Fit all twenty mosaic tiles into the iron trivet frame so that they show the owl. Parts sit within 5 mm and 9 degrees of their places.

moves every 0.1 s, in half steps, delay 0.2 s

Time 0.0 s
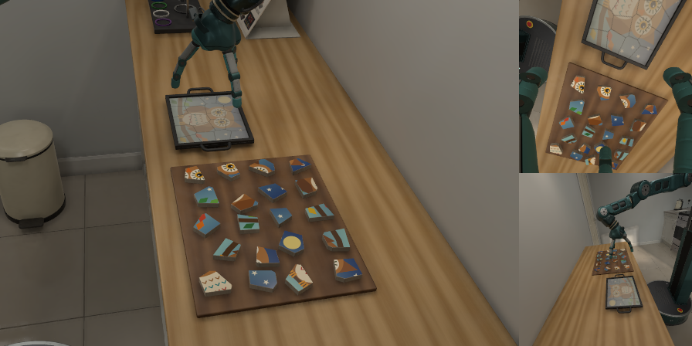C539 R488649511500600500600500510148t500416653i573542653m427542653e457572473

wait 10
R504502498500502500500
R520506491499510495500
R545516476496524488500
R573522460495540481500
R592530441495554478500e520552456
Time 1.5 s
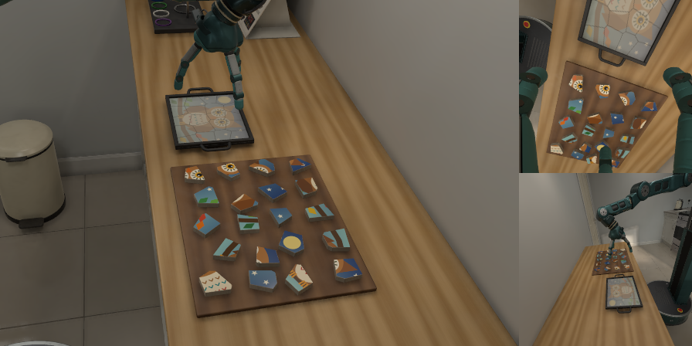C539 R493651509504600498600496502148t500416653i573542653m427542653e458575471

R605530423495566474500e522570445
R607532408495574474500e515572437
R599526403498578473500e513570436
R581522402500576477500
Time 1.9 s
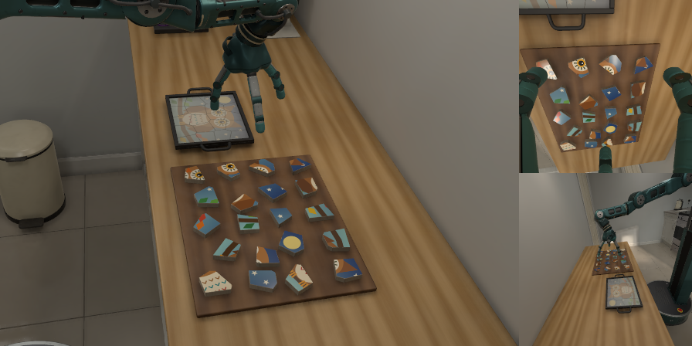C539 R514657494519598489588478458148t500416653i573542653m427542653e462586460

R566516407501568479500
R548512421502556485500
R531506442503542488500
R515504467502524492500
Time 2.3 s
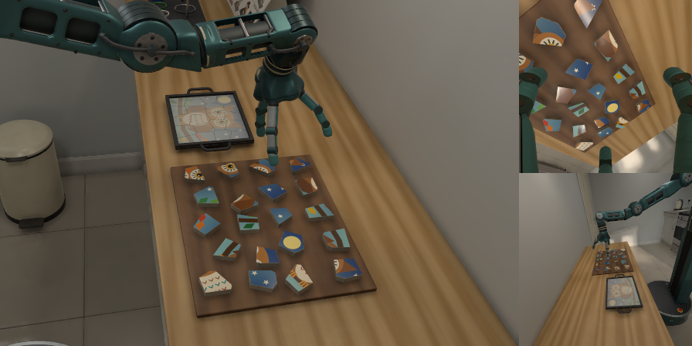C539 R529661474524595479553469421148t500416653i573542653m427542653e463598448

R506502487502510497500
hold
hold
hold
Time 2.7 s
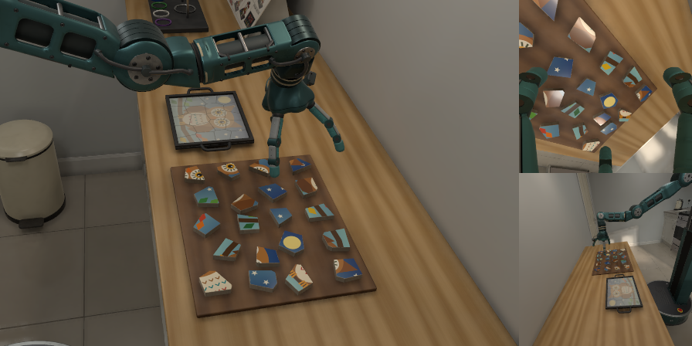C539 R531661470525594478542469415148t500416653i573542653m427542653e462602445

hold
R503504490501506498500t500505500i495497500m505497500
R508508479502514497500t500511500i491495500m509495500
R509512461503526495500t500512500i490494500m510494500
R510516445504538493500t500509500i491495500m509495500
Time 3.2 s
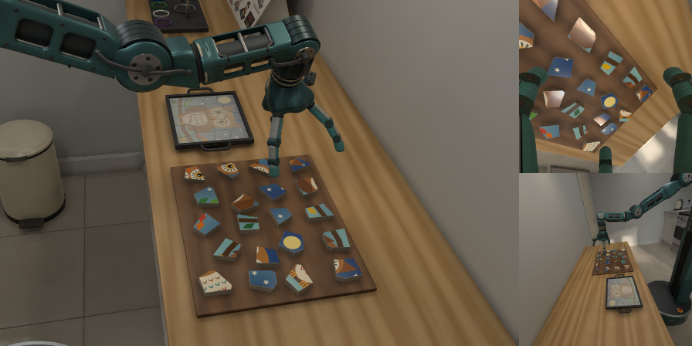C539 R532661469525594478541469414148t500417653i572541653m428541653e462602445

R503524422506552494500t500506500i491495500m509495500
R497528405510562495500t500505500i491495500m509495500
R483532396512568496500t500505500i491495500m509495500
R469532392514572497500t500507500i491495500m509495500
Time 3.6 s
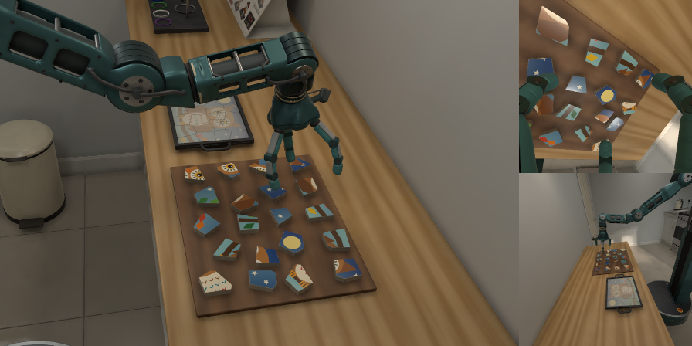C539 R533666455520594474510471405119t500431653i558534653m442534653e458613436

R456530396517574499500t500508500i490494500m510494500
R445526399521576501500t500508500i490494500m510494500
R435522407523576500500t500508500i490494500m510494500
R427520416523574500500t500508500i490494495m510494495
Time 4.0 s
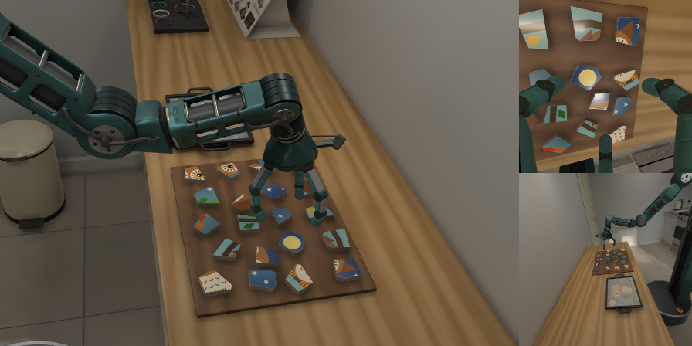C539 R526672433508597478459483410096t500439653i547527653m453527653e447627423

R427514432523568500500t500508499i490494490m510494490
R435506449521558501500t500508499i490494486m510494486
R452504466514542499500t500511496i496498493m504498493
R471502482509526501500t500512492i496498493m504498493
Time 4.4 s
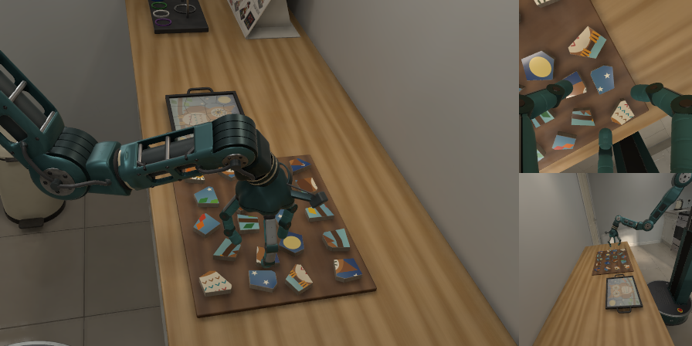C539 R511676417501600494419497441069t500449652i534520646m466519646e432638415

R488500493t500511489
R497500498500502500500t500508490
R500500500500500500500
Rt500502496
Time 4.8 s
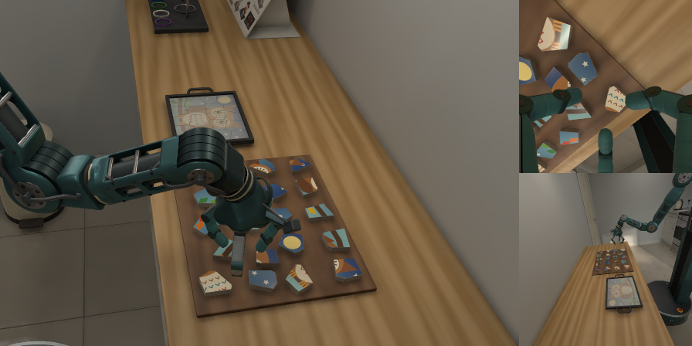C539 R506676413500600500411500455052t500463643i529516637m472516637e428640414

Rt500502498i499500500m501500500 B501500500
Rt500501502i496497498m504497498 B509500500
Rt500499502i500500499m500500499 B524500500
Rt500501499i499500499m501500499 B540500501
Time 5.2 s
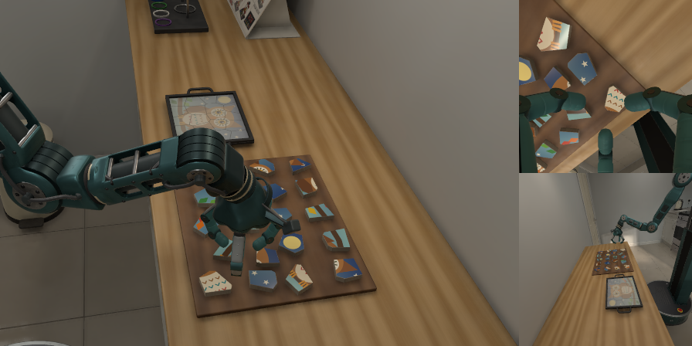C539 R506676413500600500411500455049t500467638i528516637m472516637e429640414

Rt500501497i502501501m498501501 B549500501
B551500501
B545500501
B532500501
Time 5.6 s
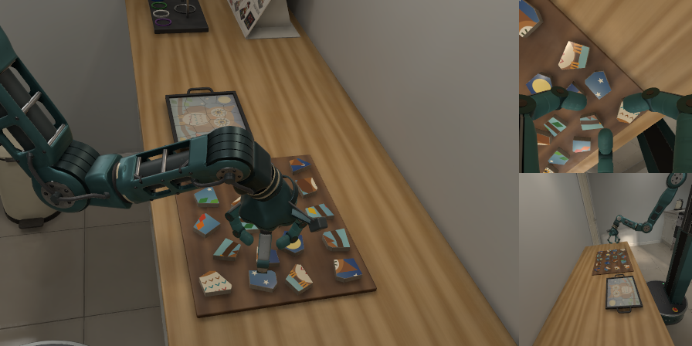C539 R523676415500600500411500455047t500468637i527516636m473516636e448640416

B515500500
hold
R491494499
hold
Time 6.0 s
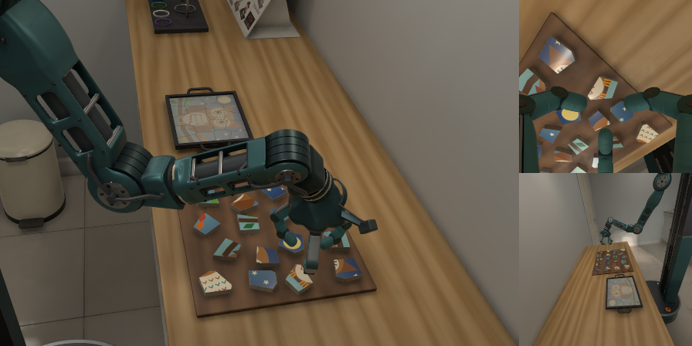C539 R536677417499600500411499455048t500468637i528516637m472516637e457640417

hold
hold
hold
hold
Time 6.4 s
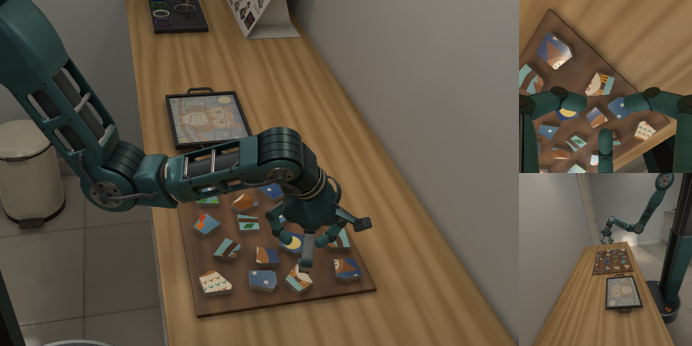C539 R534676416500600500411500455048t500468637i528516637m472516637e456640417

hold
R498502499
R502518501e500516500
R502534501e500534500
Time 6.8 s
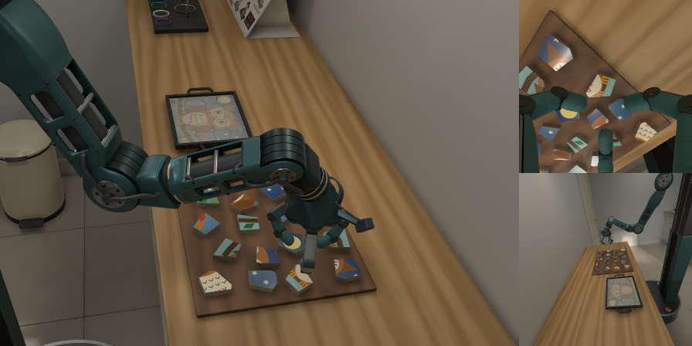C539 R534676416500600500411500455048t500468637i528516637m472516637e457640417

R500540500e500544500
R500534500e500538500
R500520500e500522500
hold
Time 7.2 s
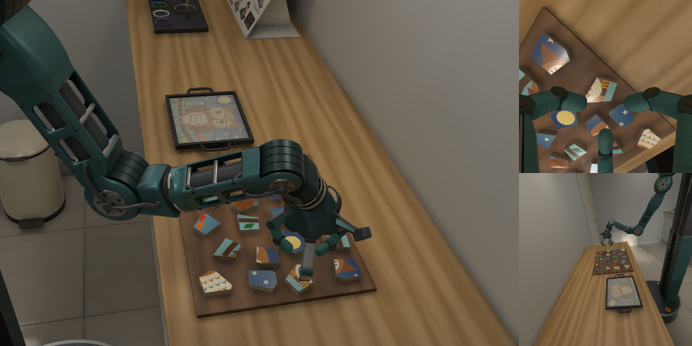C539 R534683416500600500411500455048t500468637i528516637m472516637e457648417

hold
hold
hold
R498510499
R497518501
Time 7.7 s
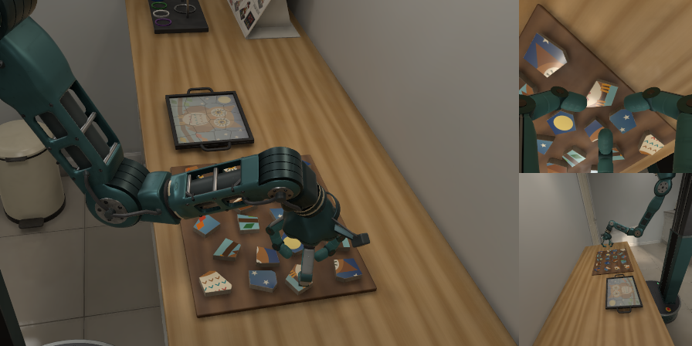C539 R534685416500600500411500455048t500468637i528516637m472516637e457648417

R497530501
R499536502
R499532502
R500520500
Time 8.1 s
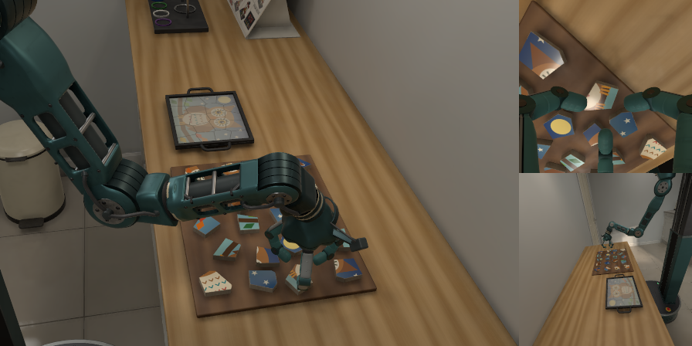C539 R534689416500600500411500455048t500468637i528516637m472516637e455649418

R500510500
R500506500
hold
R500502500
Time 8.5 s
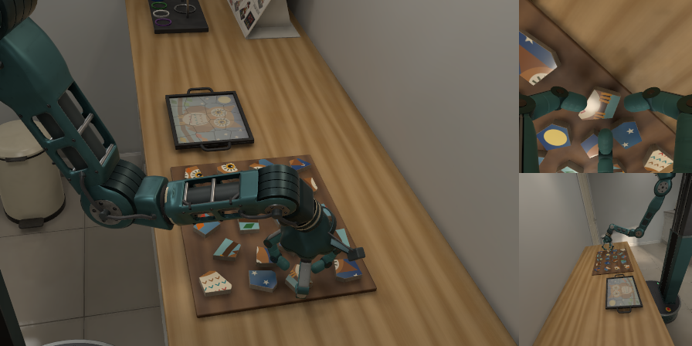C539 R534693416500600500411500455048t500468637i528516637m472516637e454650418

hold
hold
R500510500
R500518500501502498500
R500520500
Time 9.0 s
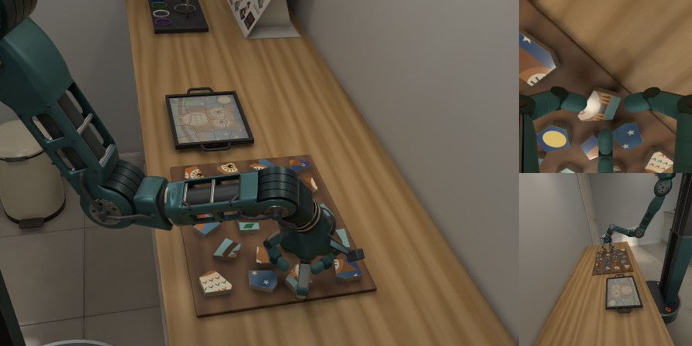C539 R534694417500600500411500455048t500468637i528516637m472516637e454650418

R498518499500500500500t500502500i497499500m503498500
R498512499t500505500i495497500m505497500
R500506500t500504500
Rt500498500i498499500m500500499
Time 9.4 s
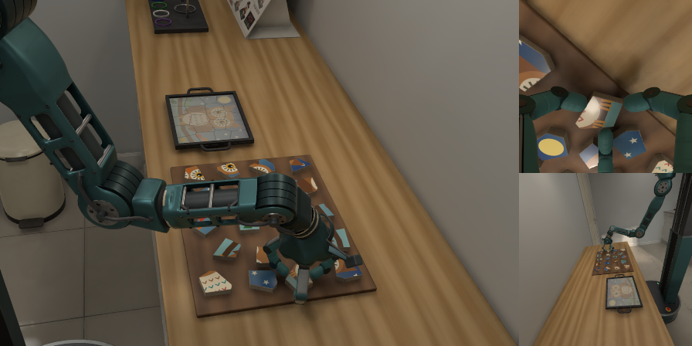C539 R534698416500600500411500455045t500469637i527515637m473515637e453650418

Rt500504498i496498497m505497497
Ri495497497
hold
R500500500i496498498
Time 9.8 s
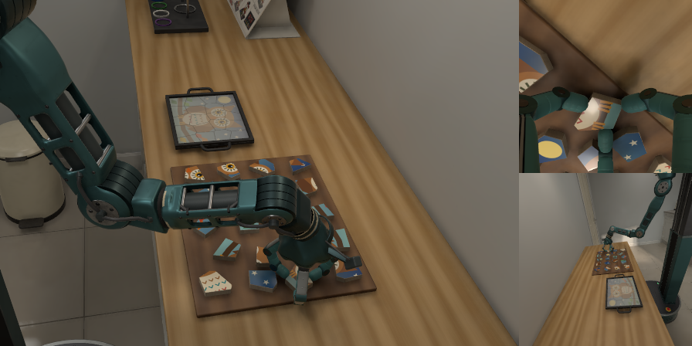C539 R534698416500600500411500455042t500470636i525514636m475514636e453650418

R500490500
R499478502500498500500
R495460511492490498500t500504498
R488450528481476496500
R475454553464454494500t500505497i495497497m506496497
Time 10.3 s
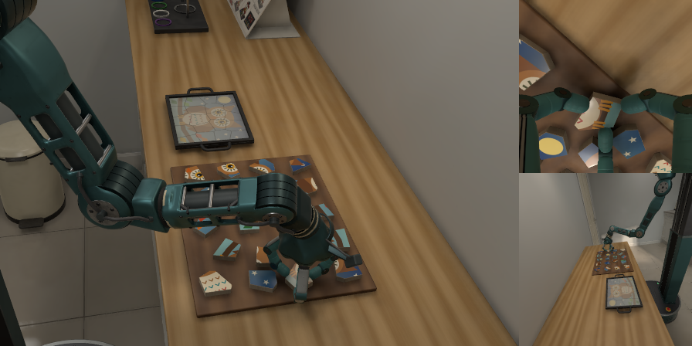C539 R534695417500600500411500454041t500471637i525514636m475514636e453650418

R463464573449432492500
R455470585441418492500t500506497i493496496m508495496
R453474586441412492500
R454478584443408494500t500507497i492495496m509495496
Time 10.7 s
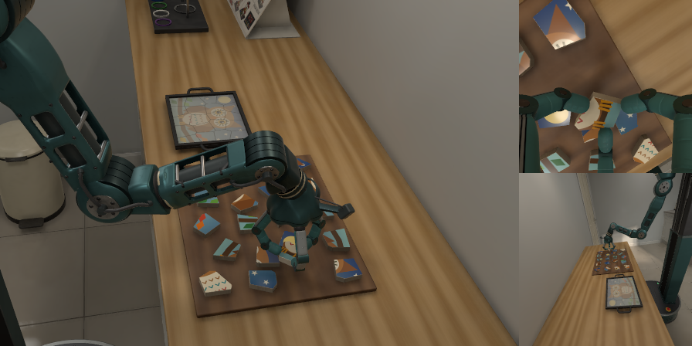C539 R528686428512595473434487426041t500471636i525514636m475514636e447653426

R453480581445406495500t500508497i491495496m510494495
R453484581446406493500t500509496i490494495
R454486580449406492500m511493494
R455488578449404495500i489494494m512493493
